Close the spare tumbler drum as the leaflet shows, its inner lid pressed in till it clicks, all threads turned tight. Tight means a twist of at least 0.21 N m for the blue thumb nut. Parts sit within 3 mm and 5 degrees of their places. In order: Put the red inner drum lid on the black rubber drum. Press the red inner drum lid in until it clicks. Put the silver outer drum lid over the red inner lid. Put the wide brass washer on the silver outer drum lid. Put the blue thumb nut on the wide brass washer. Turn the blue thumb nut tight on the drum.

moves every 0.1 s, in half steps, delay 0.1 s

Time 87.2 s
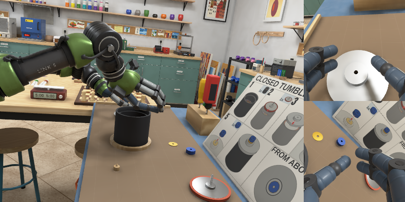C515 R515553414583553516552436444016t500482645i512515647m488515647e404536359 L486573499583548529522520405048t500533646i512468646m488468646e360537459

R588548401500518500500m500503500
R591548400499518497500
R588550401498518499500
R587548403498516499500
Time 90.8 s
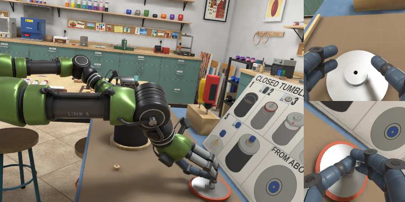C515 R546579382585553500541435435000t500494644i512503644m488507646e420533358 L486573499583548529522520405048t500533646i512468646m488468646e360537459

R496480502
R491460507500496500500
R477444524500494500500
R457436542500490500500
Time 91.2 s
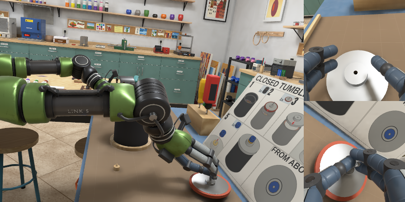C515 R545574383585553502542435436000t500494644i512502645m488507646e419533358 L486573499583548529522520405048t500533646i512468646m488468646e360537459

R440430562500488500500
R429424574500486500500
R423422580501486498500
R421422583500486500500
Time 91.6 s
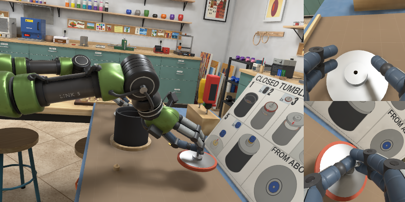C515 R534563394584553507546435439000t500494644i512502645m488507646e412535359 L486573499583548529522520405048t500533646i512468646m488468646e360537459

R417428586500486500500
R415434589500486500500
R411448592500486500500
R409458595501484498500
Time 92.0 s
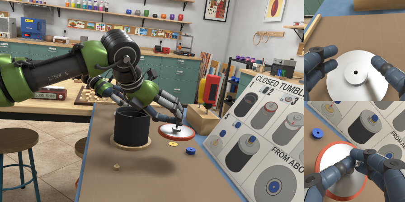C515 R521552408584553514551435443000t500493644i512502645m488507646e406536360 L486573499583548529522520405048t500533646i512468646m488468646e360537459

R407472599501484498500
R405484599500484500500m500491496
R408492597500486500500
R412496590500486500500
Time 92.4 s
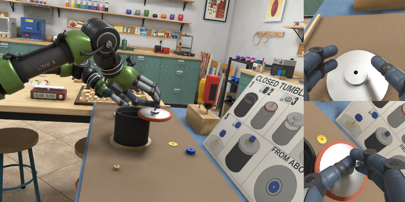C515 R506549424582553520555435447000t500493644i512502645m488507646e401536360 L486573499583548529522520405048t500533646i512468646m488468646e360537459

R429498574
R444498555502492501500
R466498534502494501500
R481498517
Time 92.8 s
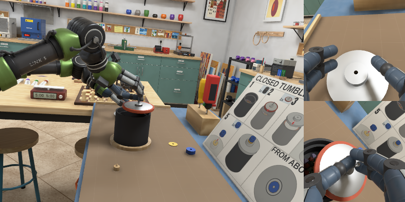C515 R496549435581553524557435450000t500493644i512502644m488507646e399537360 L486573499583548529522520405048t500533646i512468646m488468646e360537459

hold
hold
hold
R494508510496500500500
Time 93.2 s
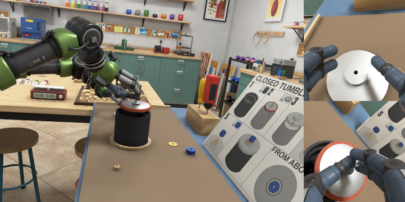C515 R495549436581553525558436450000t500493644i512502644m488507646e399537360 L486573499583548529522520405048t500533646i512468646m488468646e360537459

R489518519493500500500
R488526521493500500500
R492530514
R495530504
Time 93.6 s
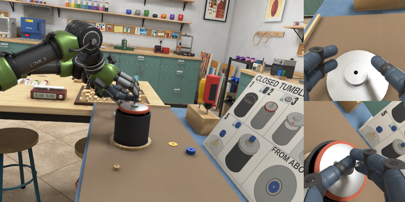C515 R494552438581554523558434452000t500493644i512502644m488507646e399537360 L486573499583548529522520405048t500533646i512468646m488468646e360537459

R497530501
R497522498
hold
hold
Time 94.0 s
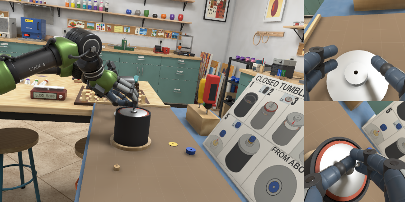C515 R494556439581554523558434452000t500494644i512502644m488507646e398537360 L486573499583548529522520405048t500533646i512468646m488468646e360537459

hold
R498508499
R498516499
R498524499
R498530499t500505498m500490495
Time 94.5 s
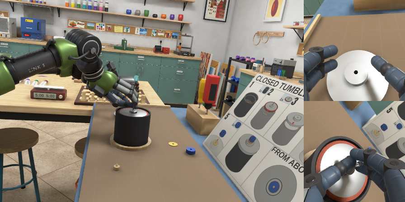C515 R494557439581554524558434452000t500495643i512503645m488508646e398537360 L486573499583548529522520405048t500533646i512468646m488468646e360537459

R498532496
R498530496t500501500m500488494
R499528495t500503499m500490496
hold
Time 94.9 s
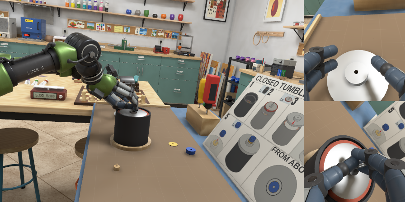C515 R494559439581553524558434452000t500499642i512504645m488510647e398537359 L486572499583548529522520405048t500533646i512468646m488468646e360537459

hold
hold
hold
R501514494
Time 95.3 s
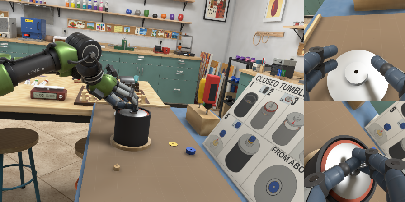C515 R494559440580554525559435452000t500501641i512505646m488511647e398537360 L486572499583548529522520405048t500533646i512468646m488468646e360537459

R500502493
R500492493
R500486493
R499486495
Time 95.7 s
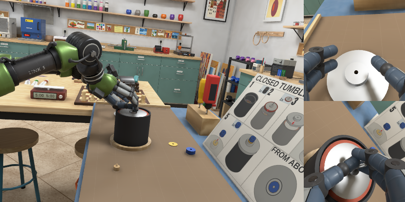C515 R494559439580555524559434453000t500498642i512504645m488509647e398537360 L486573499583548529522520405048t500533646i512468646m488468646e360537459

Rm500492497
hold
Rt500505498
hold
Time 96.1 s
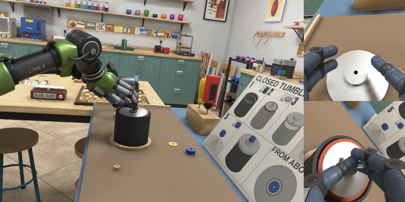C515 R494557439581554523558434453000t500497642i512504645m488508647e398537360 L486572499583548529522520405048t500533646i512468646m488468646e360537459

hold
R499494497
R498490499
R498490499t500506497i500495498
hold
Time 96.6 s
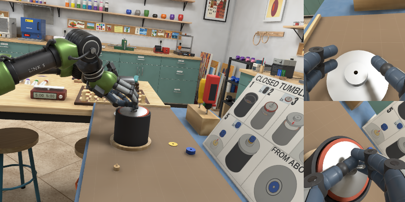C515 R494557439581554523558434452000t500498642i512504645m488509647e398537360 L486573499583548529522520405048t500533646i512468646m488468646e360537459

hold
hold
R498496499
hold
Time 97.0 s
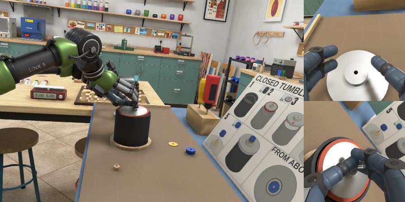C515 R494556439581554523558434453000t500498642i512504645m488509647e398537360 L486573499583548529522520405048t500533646i512468646m488468646e360537459

R498504499
R499516497
R498526496
R498532496
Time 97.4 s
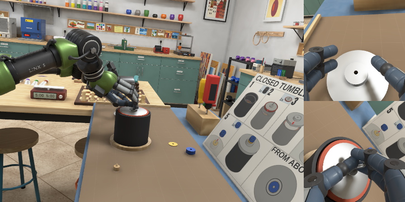C515 R494558439581554524558434453000t500498642i512504645m488509647e398537360 L486573499583548529522520405048t500533646i512468646m488468646e360537459

R498532496
R498532496
hold
R499530495t500501499m500488495
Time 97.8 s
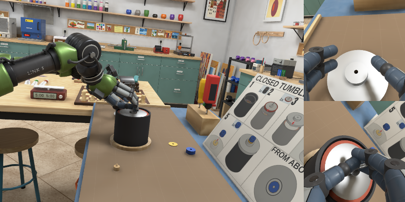C515 R494559439581554524558435452000t500501641i512505646m488511648e398537360 L485572499583548529522520405048t500533646i512468646m488468646e360537459

hold
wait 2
R500520493
R500512493
R500504493
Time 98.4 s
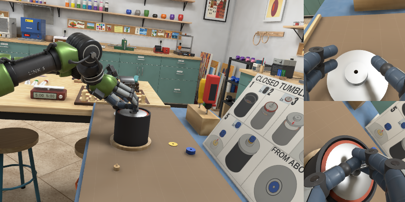C515 R494559439580555525559435452000t500501641i512505646m488511648e398537360 L486572499583548529522520405048t500533646i512468646m488468646e360537459

R499496495
R499490495
R498486496
R496486495t500503499m500491497
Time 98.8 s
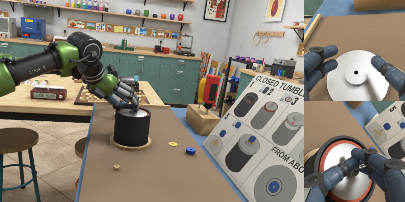C515 R494559439580555524559434453000t500499642i512504645m488508647e398537360 L486573499583548529522520405048t500533646i512468646m488468646e360537459

Rm500491496
hold
hold
hold
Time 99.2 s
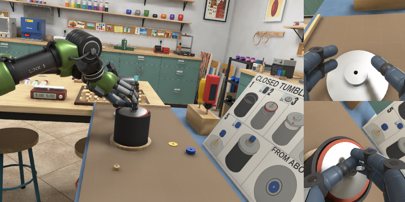C515 R494557439581554523558434453000t500498642i512503645m488506647e398537360 L486573499583548529522520405048t500533646i512468646m488468646e360537459

R497496498
R497492498
hold
hold
R498496499
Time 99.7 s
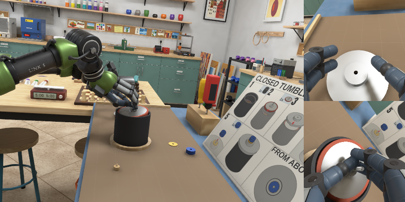C515 R494557439581554523558434453000t500498642i512503645m488506646e398537360 L486573499583548529522520405048t500533646i512468646m488468646e360537459

hold
hold
hold
R496496500
hold
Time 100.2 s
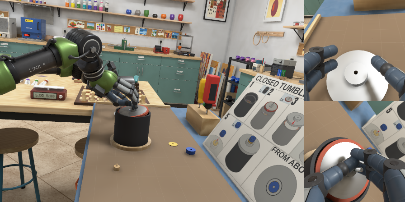C515 R494556439581554523558434453000t500498642i512503645m488505646e398537360 L486573499583548529522520405048t500533646i512468646m488468646e360537459

R496504500
R497518498
R497528498
R497532498
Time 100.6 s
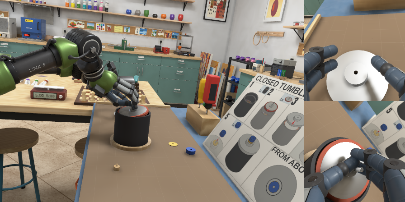C515 R494557439581554524558434453000t500499642i512503645m488505646e398537360 L486573499583548529522520405048t500533646i512468646m488468646e360537459

R495534497
R494534494
R494534494t500503499m500491497
Ri500493497
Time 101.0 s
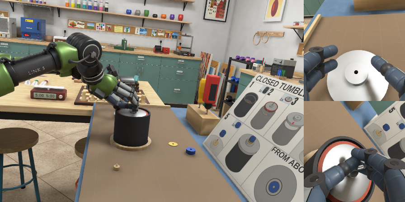C515 R494559439581554525558435452000t500501642i512505646m488508646e398537360 L486572499583548529522520405048t500533646i512468646m488468646e360537459

R497532494
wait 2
R498522492
R498514492
R498504492
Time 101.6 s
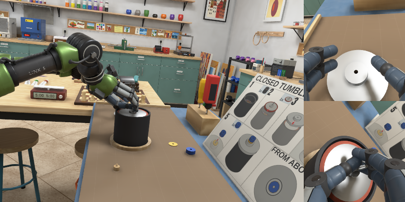C515 R494559440580555525559435452000t500502642i512505646m488508647e399537360 L486572499583548529522520405048t500533646i512468646m488468646e360537459

R497496494
R497490494
R495486492t500503498m500490496
R494488494
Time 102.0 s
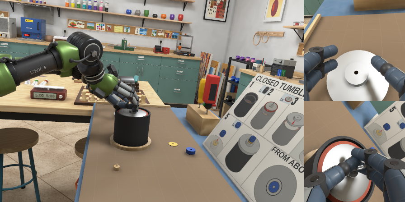C515 R494559439580555524559434453000t500499643i512504646m488506647e398537360 L486573499583548529522520405048t500533646i512468646m488468646e360537459

Ri500493497
hold
hold
hold
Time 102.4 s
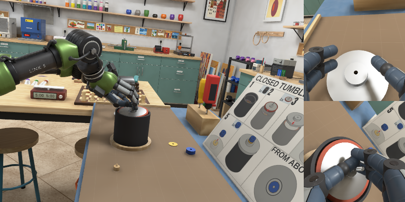C515 R494557439581554523558434453000t500499642i512503646m488505647e398537360 L486573499583548529522520405048t500533646i512468646m488468646e360537459

R497496498
R495492497
R495490497
hold
R497496498
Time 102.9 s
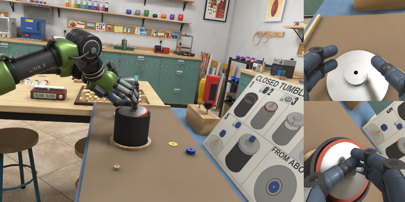C515 R494556439581554523558434453000t500499642i512503646m488505646e398537360 L486573499583548529522520405048t500533646i512468646m488468646e360537459

hold
hold
R500502500492500509500
R503506502485500517500
R504508505481500524500
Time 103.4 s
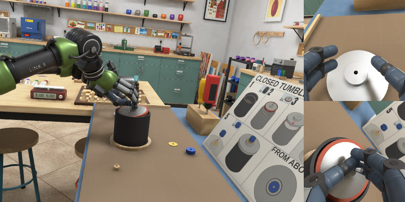C515 R494557439580556522560434454000t500499642i512503646m488505646e400536362 L486573499583548529522520405048t500533646i512468646m488468646e360537459

R506508506481500524500i500494497
R502502504485500517500t500499500i500499499m500497498
R502498501t500495502i500502500m500501499
R498494499497502505500t500483503i500514501m500513500
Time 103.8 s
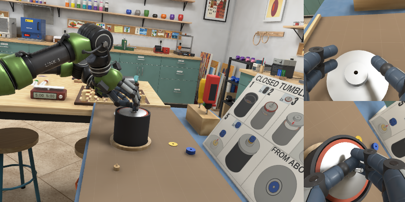C515 R495558440573567517567437460000t500498643i512504646m488504646e406535367 L486573499583548529522520405048t500533646i512468646m488468646e360537459

R498488499501504505500t500478503i500519501m500520501
R498472499505514512500t500480502m500520500
R501458498505522519500t500484501m500511500
R501458498507530527500t500493500m500503500
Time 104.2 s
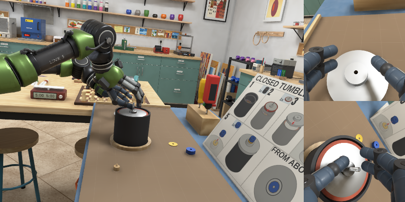C515 R495556440570570514568440457026t500478645i512521647m488522646e409534369 L486573499583548529522520405048t500533646i512468646m488468646e360537459

R499466497508532530500t500499500
R498480496509534533500
R498488496509534533500t500502500
R498492499509534533500
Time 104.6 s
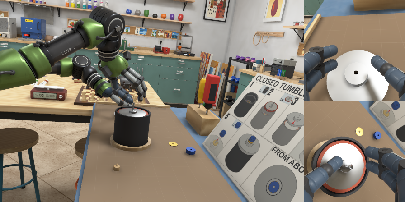C515 R495551439559580506568454443031t500475645i512523647m488523647e415532374 L486573499583548529522520405048t500533646i512468646m488468646e360537459

R499496497509534533500
R501496498509534533500
R501496498509536533500
R499496497509536533500
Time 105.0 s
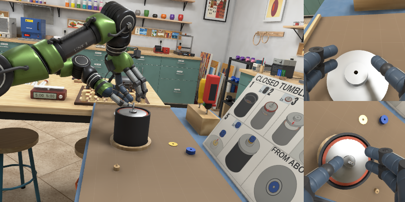C515 R495551439544590500563469428030t500476645i512523647m488523647e421530377 L486573499583548529522520405048t500533646i512468646m488468646e360537459

R499496497509536533500
R500498496509534533500
R502498497510534531500
R500500496510534531500
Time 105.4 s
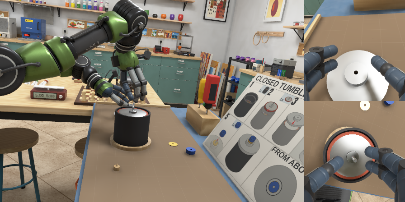C515 R494551439526596497551483416030t500476645i512523647m488523647e426527378 L486573499583548529522520405048t500533646i512468646m488468646e360537459

R500498496510534531500
R499498497510534534500
R500498496510532531500
R499498497507524523500
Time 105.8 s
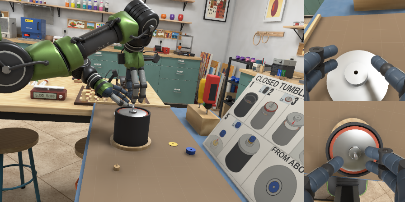C515 R494551438508600498536496407030t500476645i512523647m488523647e430526378 L486573499583548529522520405048t500533646i512468646m488468646e360537459

hold
hold
hold
hold
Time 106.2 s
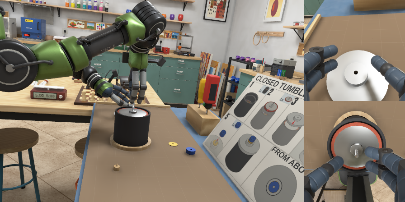C515 R494551438500600500529500404030t500476645i512523647m488523647e431525378 L486573499583548529522520405048t500533646i512468646m488468646e360537459

hold
hold
R499500497
hold
R498500496
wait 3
R498520499
R498540499
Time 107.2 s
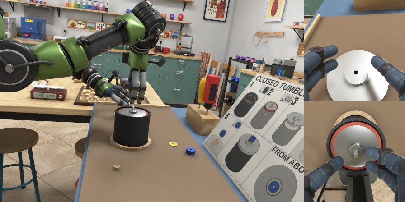C515 R494551438500600500529500404030t500476645i512523647m488523647e430525378 L486573499583548529522520405048t500533646i512468646m488468646e360537459

R497550501
R498546499
R498536499
R498530499
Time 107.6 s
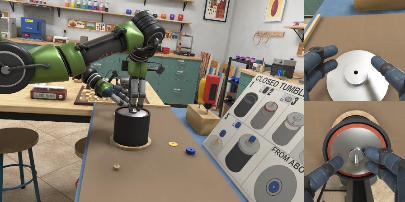C515 R494558438500600500529500404030t500476645i512523647m488523647e429526377 L486573499583548529522520405048t500533646i512468646m488468646e360537459

R498526499
R498530499
hold
hold
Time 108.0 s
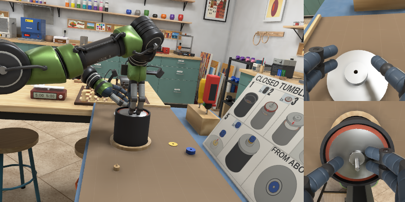C515 R494560438501600501529500404030t500476645i512524646m488524646e429526377 L485572499583548529522520405048t500533646i512468646m488468646e360537459

Rt500503500i500497500m500497500
Rt500507498i500494499m500494499
Rt500511497i500491498m500491498
hold
R497524498t500509497i500491498
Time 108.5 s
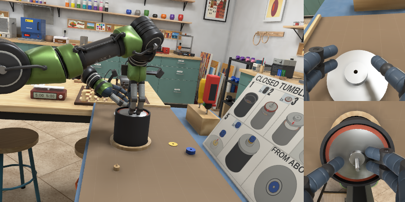C515 R494560438501600500528500404024t500481643i512522645m488522645e429526377 L486572499583548529522520405048t500533646i512468646m488468646e360537459

R496512502t500503500i500494500m500494500
R496500502t500498501i500497501m500498501
R499488502i500499501
R503480499t500498501i500500501m500497501
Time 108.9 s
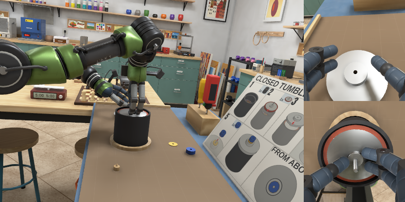C515 R494560438500600499529499404019t500484643i512518645m488522645e429526377 L486573499583548529522520405048t500533646i512468646m488468646e360537459

R506474497t500500501i500499500m500496500
R508474495t500502500i500498500m500496500
R505480496t500499502i500499501m500499501
Rt500501501i500498501m500498501
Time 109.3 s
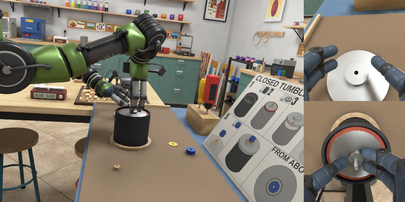C515 R495557438500600500529500404017t500483644i512518645m488518645e430526377 L486573499583548529522520405048t500533646i512468646m488468646e360537459

R501496498t500499501i500500501m500500501
Rt500503499i500498499m500498499
Rt500502500i500497500m500497500
Rt500504500i500496500m500496500
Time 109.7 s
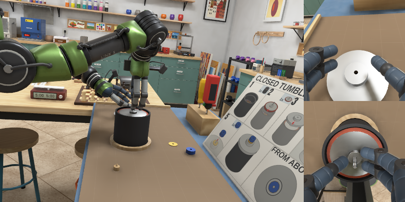C515 R496556438500600500529500404016t500483645i512516646m488517646e430526377 L486573499583548529522520405048t500533646i512468646m488468646e360537459

Rt500503501i500497501
Rt500503501i500496501m500496501
Rt500504500i500496500m500496500
Rt500505500i500495500m500495500
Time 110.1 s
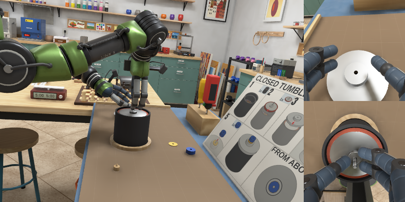C515 R496556438500600500529500404009t500487646i512513647m488513647e430526377 L486573499583548529522520405048t500533646i512468646m488468646e360537459

Rt500505500i500494500m500494500
Rt500505500i500495500m500495500
Rt500502500i500495500m500495500
Rt500503498i500498498m500498498
